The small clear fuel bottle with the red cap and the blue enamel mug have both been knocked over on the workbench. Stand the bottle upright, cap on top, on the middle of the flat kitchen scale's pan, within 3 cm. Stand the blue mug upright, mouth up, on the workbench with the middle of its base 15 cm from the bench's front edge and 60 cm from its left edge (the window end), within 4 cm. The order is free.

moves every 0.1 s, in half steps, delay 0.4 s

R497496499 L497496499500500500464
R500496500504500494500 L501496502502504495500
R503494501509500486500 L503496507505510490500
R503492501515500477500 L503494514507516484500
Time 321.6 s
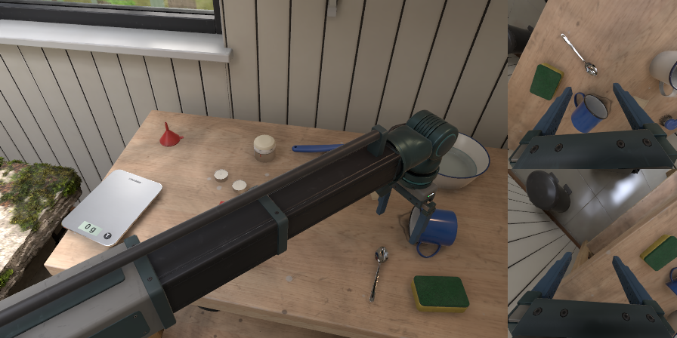C545 R613667300500600500448500585080e591604287 L568667372500600500448500585080e546604359

R503486503517500472500 L505492519508522482500
R506480504518500469500 L506490521511524479500
R507474506519500467500 L509486522513526478500
R506468504521500466500 L507484523515526477500
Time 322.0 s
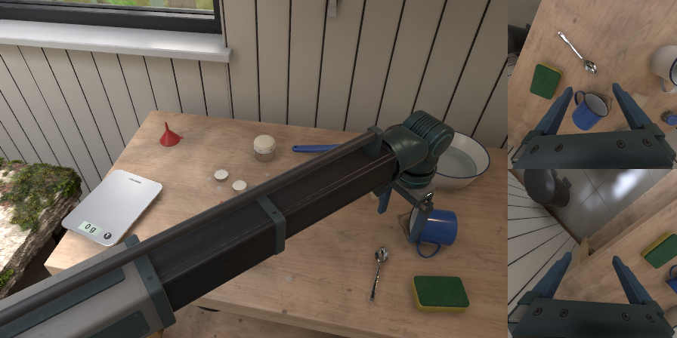C545 R613667300506600504448500585080e588604286 L568667374504600502452500588070e544604359

R506462504523500465500 L507480525517526476500
R508456503523500465500 L507478523519526476500
R505450502521500464500 L509476522519526478500
R505444502521500464500 L507474525520526479500
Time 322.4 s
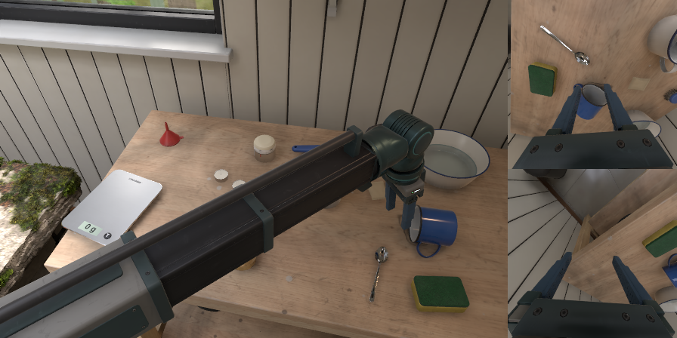C545 R615663301528594517448500585080e577604279 L570665378520598507468499595044e537604360

R503440503521500466500 L509470524520524479500
R505436502521500466500 L509468522522524479500
R505432502521500466500 L506466521523524481500
R503432501520500469500 L507462523524522480500
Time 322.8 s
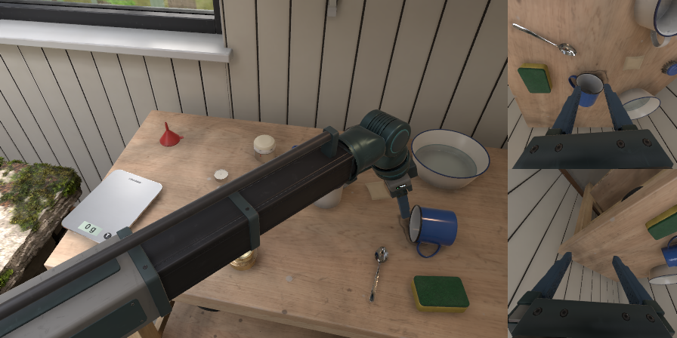C545 R616655302550581531448500585080e565604271 L572661384538592514486490599044e528604360

R503434501519500471500 L507460523524522480500
R503442501516500475500 L506458521524522480500
R500452500512500480500 L506458521527520481500
R498468501508500486500 L506458521526518484500
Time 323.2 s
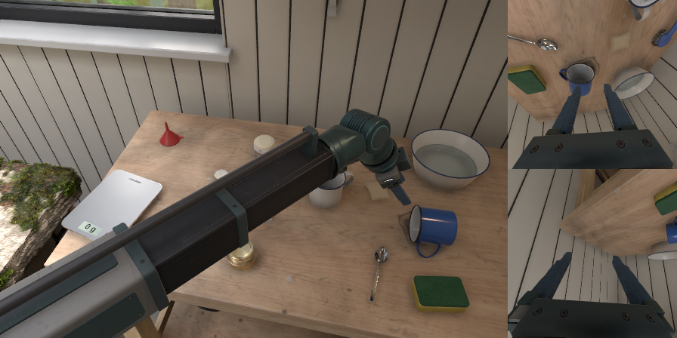C545 R618642303567561541448500585080e555604265 L574656389553582520501476597044e521604361

L505460518522514485500
R499492498 L504466516518512487500
L502470512515510490500
L500478506512506493500
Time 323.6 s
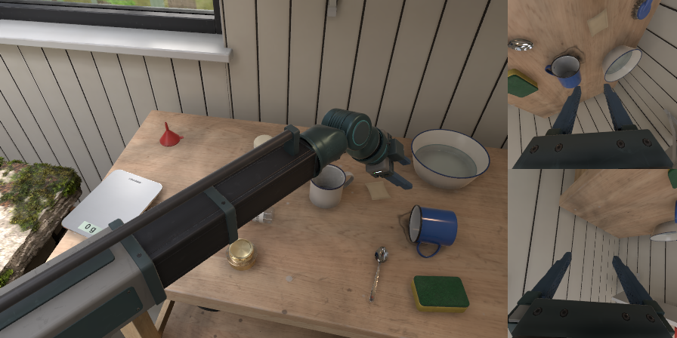C545 R618632303576545547448500585080e549604261 L576648393567570525511458590044e514604362

hold
L499494498
hold
hold
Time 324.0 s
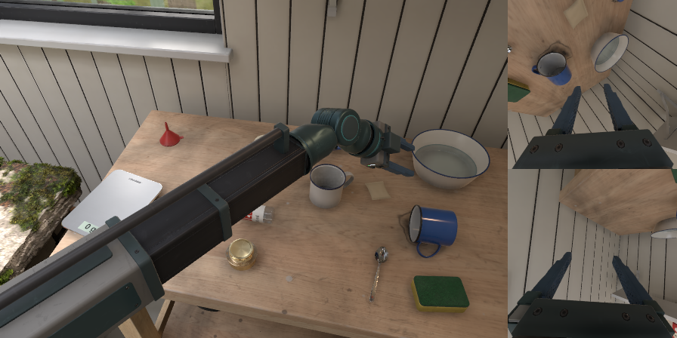C545 R618631303577543547448500585080e548604261 L577642397575561527514446583044e511604363

hold
R497498499 L497498499
R497506499e503508501 L497504499e501508502
R497518499e503522501 L499518498e501522502
R500532500e503536501 L499532498e502536499
R500544500e503542501 L499544498e503542501
R499554498e505546502 L497554499e506546504
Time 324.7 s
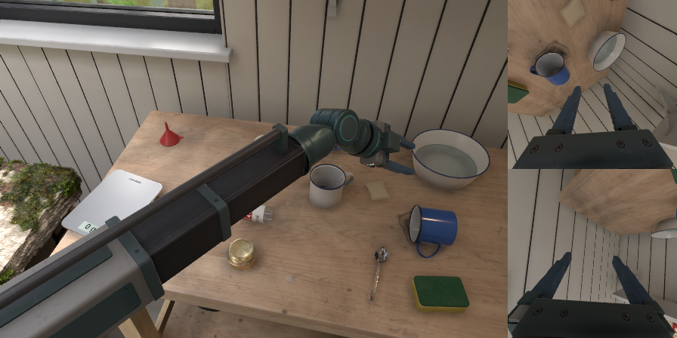C545 R618632303577544547448500585080e548604261 L577642397575560528514444582044e510604363

R497554499e503546501 L497554499e505546502
R497550499e503546501 L499552498e505546502
R497548499e503546501 L499550498e503546501
R499550498e502546499 L499550498e503546501
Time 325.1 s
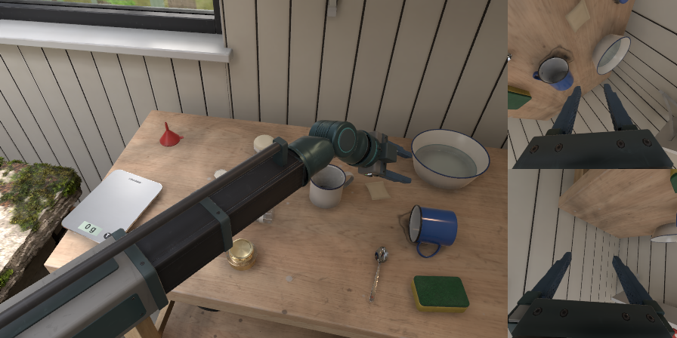C545 R618639303576544547448500585080e549610261 L577650397575560528514444582044e510610363

R499550498e503546501 L497548499e501546502
R499548498e502546499 L497546499e501546502
R497548499e500546500 L497548499e501546502
R497548499e500546500 L499548498e503546501
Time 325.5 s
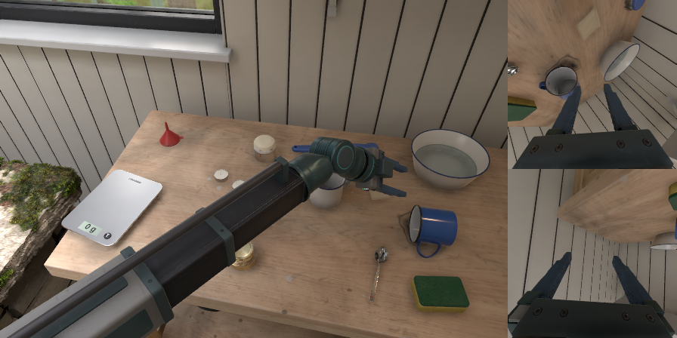C545 R618650303576545547448500585080e549620261 L577660397574561527515445582044e511620363

R497542499e499546498 L499544498e500546500
R499530498e497542497 L499532498e496542500
R499514498e499524498 L497514499e496524500
hold
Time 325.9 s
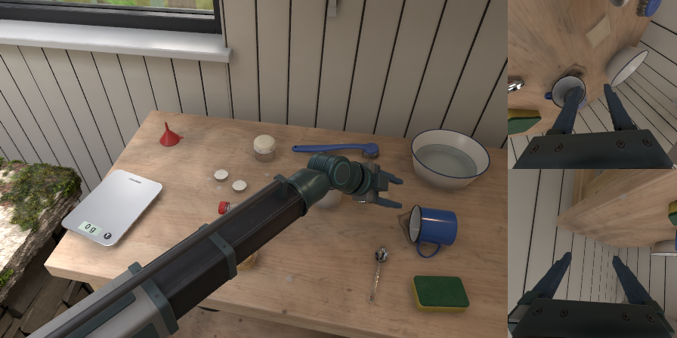C545 R618661303576545547448500585080e549633261 L577671397574561527515445582044e511633363

R497494499
hold
hold
L519504495499496503500
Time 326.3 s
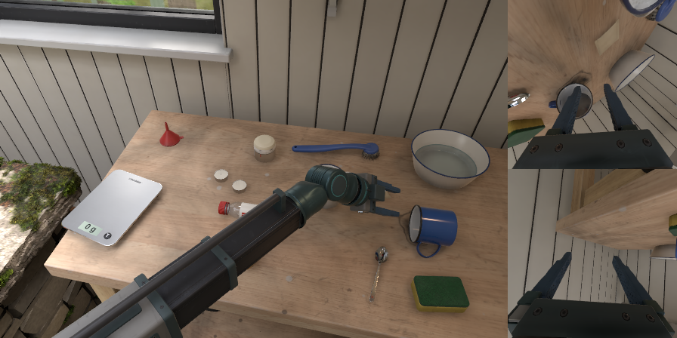C545 R618666303577544547448500585080e549638261 L577676397575560528514444582044e510638363

L539510491498494505500
L552510491497496508500
L552508491498496505460
L545504489500498504460
L535502491499500503460
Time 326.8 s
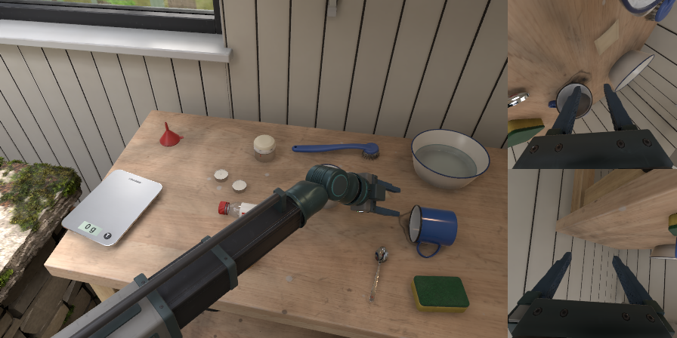C545 R618666303577544547448500585080e548638261 L578676396574561528514445582044e512638363

L518500495
L506496498500500500460
hold
L497496499
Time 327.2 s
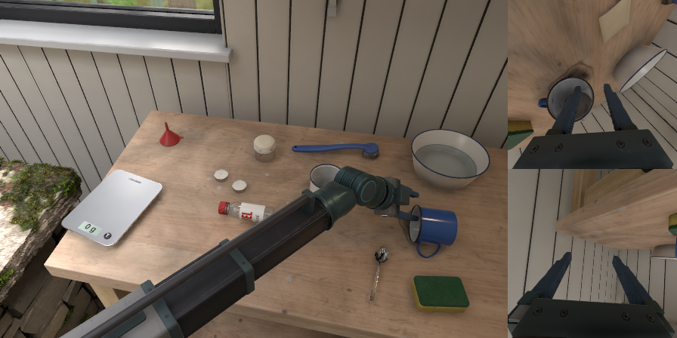C545 R618666303577544547448500585080e548638261 L589679395571564529514447583044e524638361

hold
hold
hold
R500494500 L498494501
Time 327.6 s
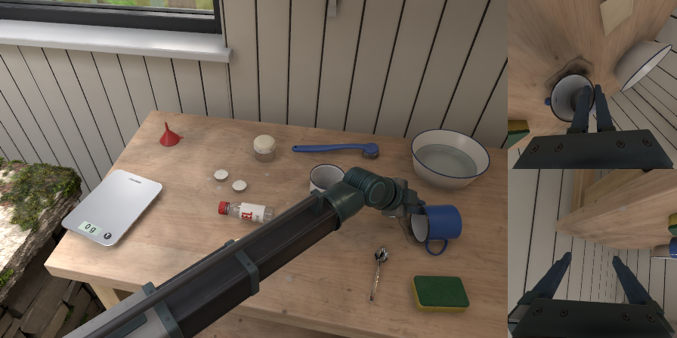C545 R618666303577544547448500585080e548638261 L591679394571564529514447584009e526638361

R500480500e500482500 L498482501e501482497
R497466499e500468500 L498466501e501468497
R497458497e499462498 L499456498e501462497
R497464497e500468500 L497462497e500468500
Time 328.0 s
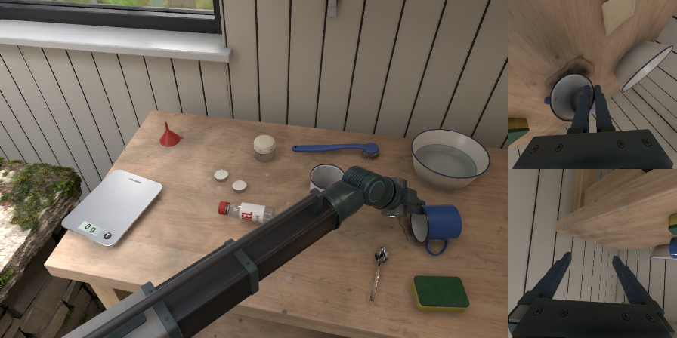C545 R618665303577544547448500585080e549638261 L591679394571565528513449585008e526638362

hold
hold
hold
hold
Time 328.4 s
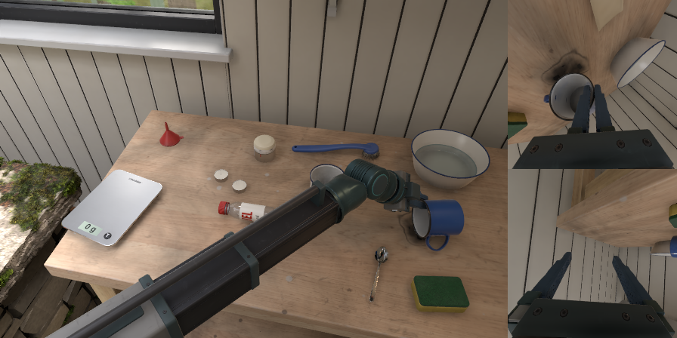C545 R618660303577544547448500585080e548633261 L591673394570565529514447583008e526633361

L497494499497500499500
L490494495492496495500
L483494494484490493500
L475496490477484492500
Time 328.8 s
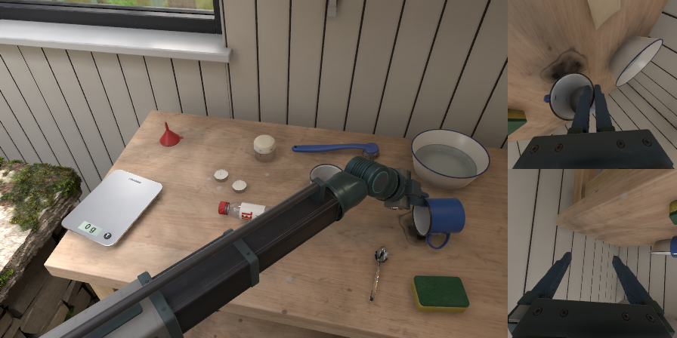C545 R618659303577544547448500585080e549631261 L591672394570565529514447583008e526631361

L472496487472482489500
L469496486470482488500
L467496487468482489500
L467496487468480489500
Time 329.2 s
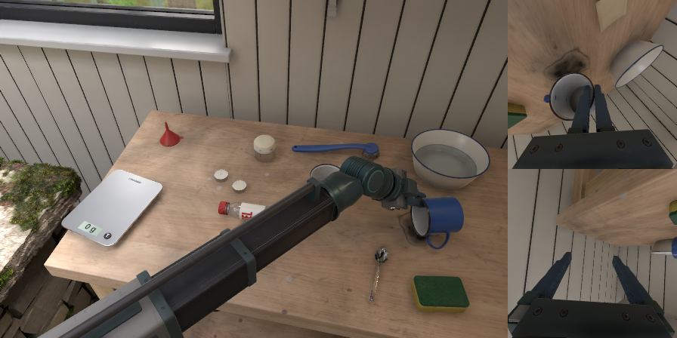C545 R618659303577544547448500585080e548631261 L589672393571565528509453588008e524631361

L467496487466480490500
L467496487466480490500
L467496487467480491500
L466496485467480491500
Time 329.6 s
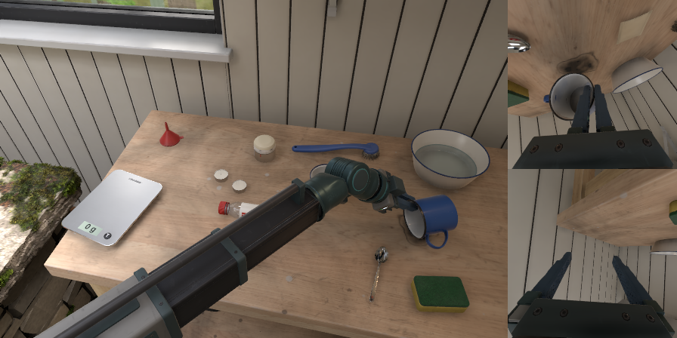C545 R618659303577544547448500585080e549631261 L583672391573565523493474596008e518631361

L465494486467480491500
L465496488467480491500
L467496487467480493500
L467496487467480493500
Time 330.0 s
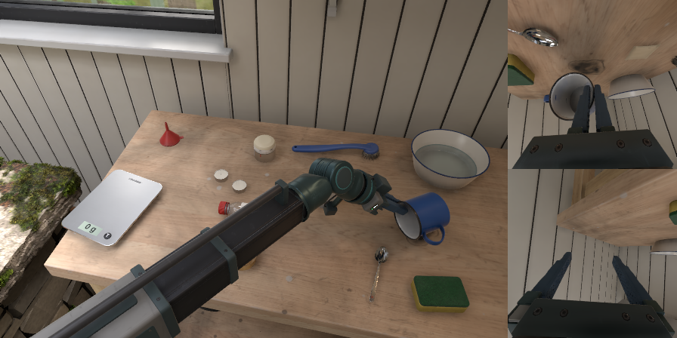C545 R618659303577544547448500585080e549631261 L576672388574565518478498597008e511631361

L465496486466480494500
L466494485466480494500
L466494485466480494500
L467492487466480494500
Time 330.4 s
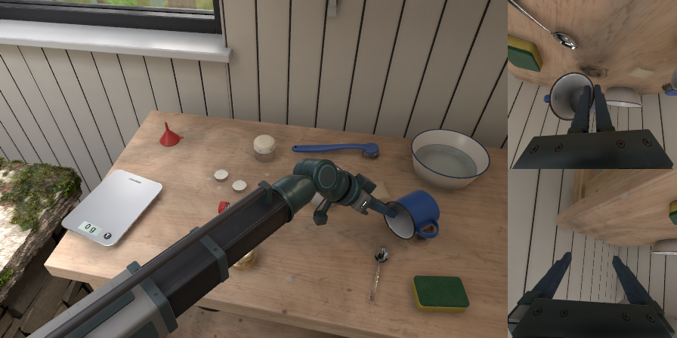C545 R618659303577544547448500585080e549631261 L569672386575565514464523590008e504631361

L467490487467480493500
L467488487467482493500
L467486487467482491500
L467482487466482490500
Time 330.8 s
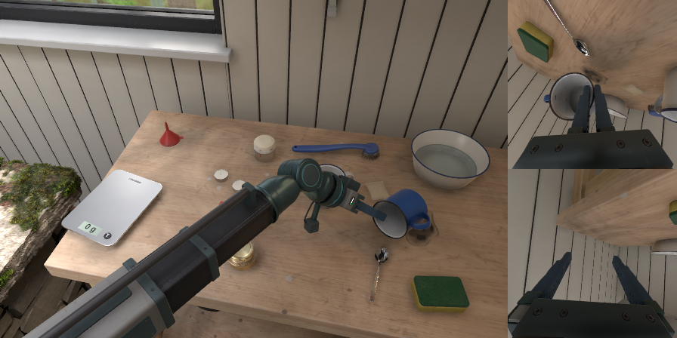C545 R618659303577544547448500585080e549631261 L562672383576564509453546576008e497631360

L469480486466482490500
L469478486466482490500
L470476488465484488500
L471474485465486488500
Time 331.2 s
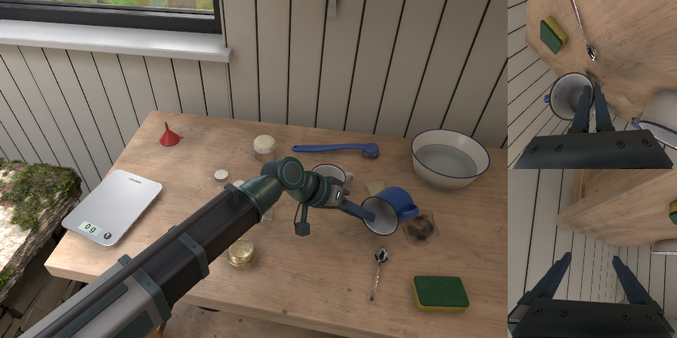C545 R618659303577544547448500585080e549631261 L556670381579562504447564555008e490631360

L472472487465486488500
L471472485465486488500
L470472488465488488500
L470474488464488490500
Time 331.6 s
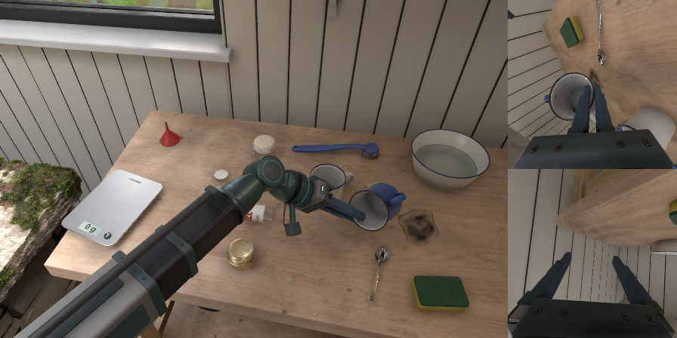C545 R618659303577544547448500585080e549631261 L550666378583556499447579530008e482631360

L470476488463488493500
L469478486461490494500
L469480486462490495500
L469484486463490497500
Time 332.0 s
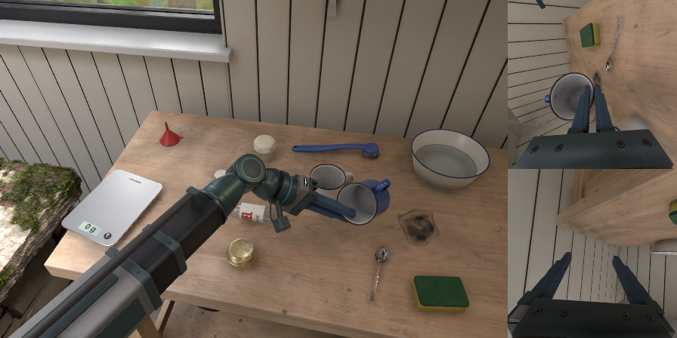C545 R618659303577544547448500585080e549631261 L544661376588548494452588503008e474631359

L469486486461492500500
L469490486462492502500
L467492487463492504500
L466494485464492505500
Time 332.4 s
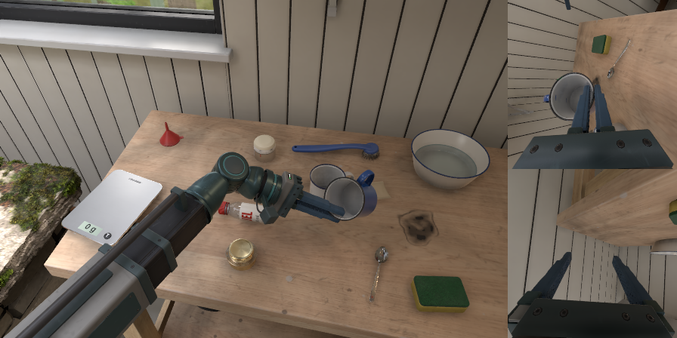C545 R618659303577544547448500585080e549631261 L537658373590542488456586474008e467631360

L467494487462490506500
L469496486462490508500
L469496486462492508500
L467496487463492510500
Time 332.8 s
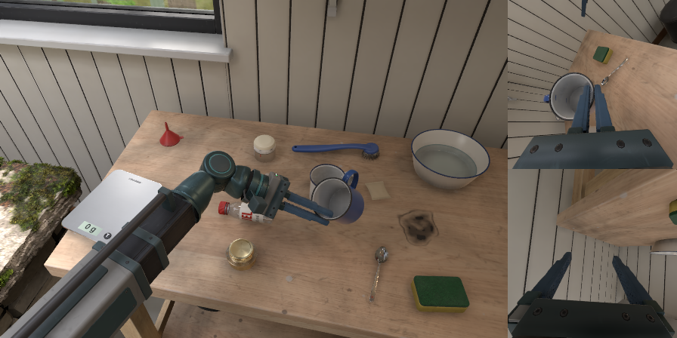C545 R618659303577544547448500585080e549631261 L531657371590540482457574449008e462631360

L467498487463492510500
L468504484466492513500
L473510485468490517500
L479524484473490523500
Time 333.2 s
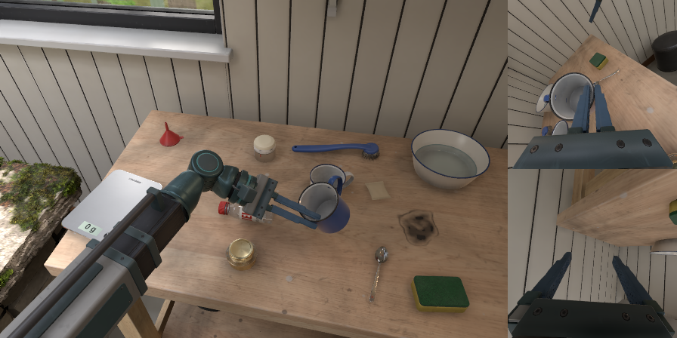C545 R618659303577544547448500585080e549631261 L524656368589540477457554428008e457631360

L486538486479492529500
L497550486491494531500
L506554489502496533500
L512550491509498529500
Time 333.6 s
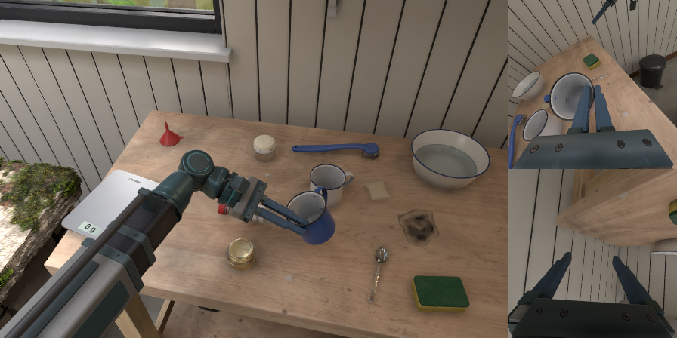C545 R618659303577544547448500585080e549631261 L519659366586544473458529414008e453631360

L510542494509500524500
L507530495507500519500
L505520496506500515500
L501510497
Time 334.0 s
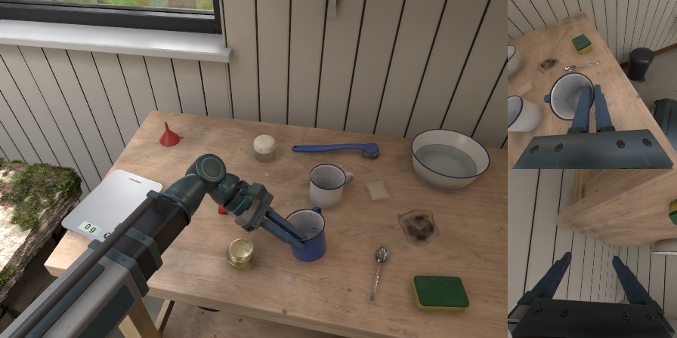C545 R618659303577544547448500585080e549631261 L519669363575561473456515411008e458631358

hold
hold
hold
L499498498500500500522
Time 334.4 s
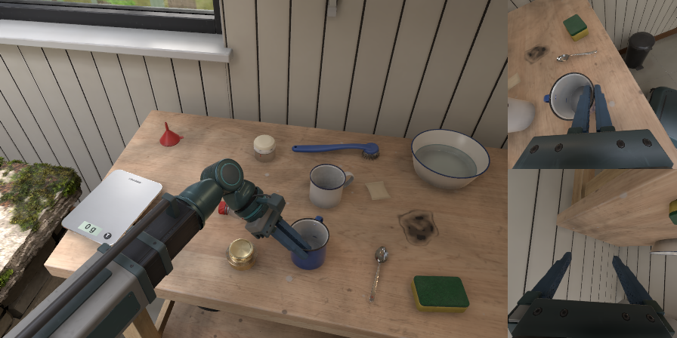C545 R618659303577544547448500585080e549631261 L521676363566571477454513412008e464631356

hold
hold
hold
hold
hold
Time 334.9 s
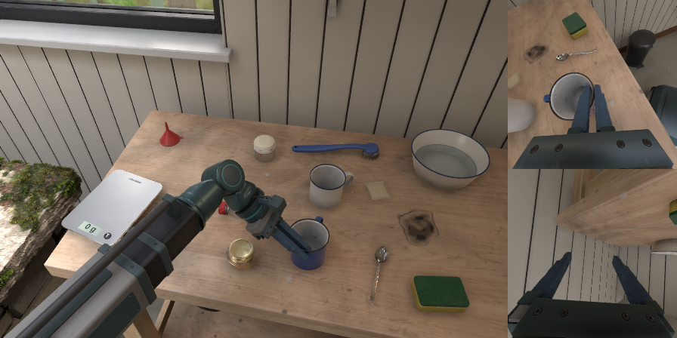C545 R618658303577544547448500585080e549631261 L520676362566572477454514412008e465631356

L494488500498500494500
L484474504495500487500
R497496499 L475460507492500479500
L469448510489500472500
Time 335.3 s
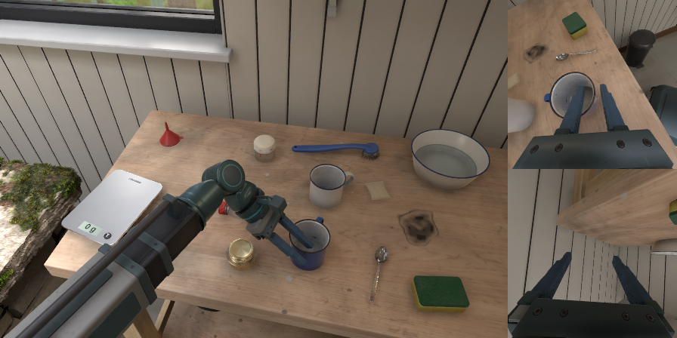C545 R618659303577544547448500585080e549631261 L521676363566572477454514412030e465631356

L457442523489498472500
L444448543488494475500
L435460566487490483500
L432478580486488492500
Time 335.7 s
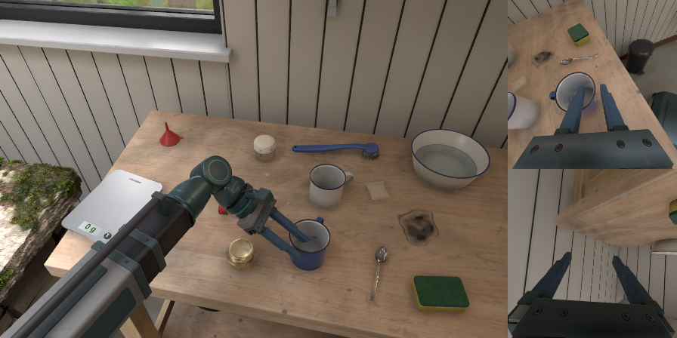C545 R618659303577544547448500585080e549631261 L517671364573563474456515411030e460631358

L432490586487486501538
L434494585488486502500
L437496580488486502500
L443496574490488502500
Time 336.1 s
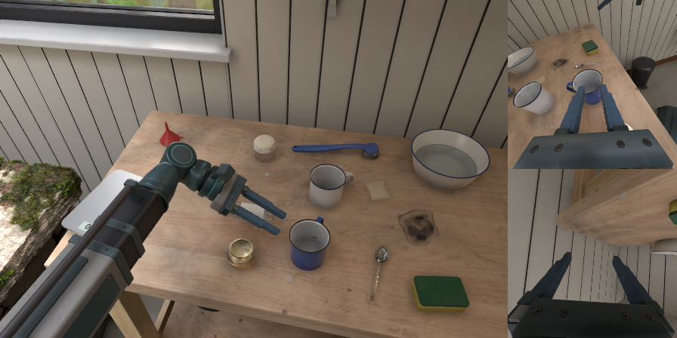C545 R618658303577544547448500585080e549631261 L506662374583549473463513408030e446631366

L452496559492490501500
L462496547493492503500
L475498529494494502500
L488498513
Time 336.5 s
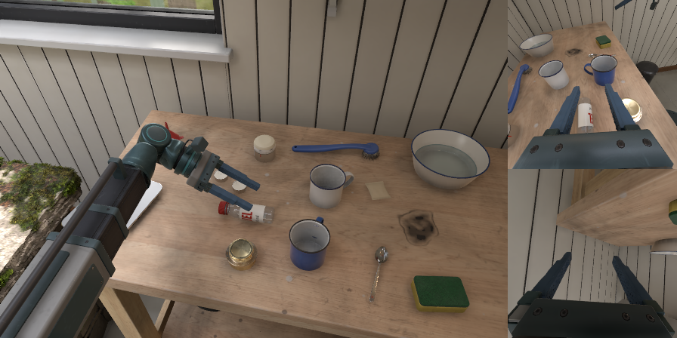C545 R618658303577544547448500585080e549631261 L492661392585548477472504404056e434631380

hold
L499496498
hold
hold
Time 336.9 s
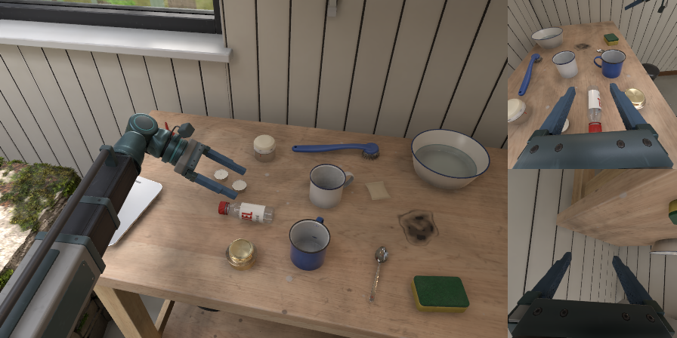C545 R618658303577544547448500585080e549631261 L485661401585548479477499403068e428631389

hold
L499496496
hold
L499496496
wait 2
R499502498 L499500498
R499514498e500518500 L499514498e499518498
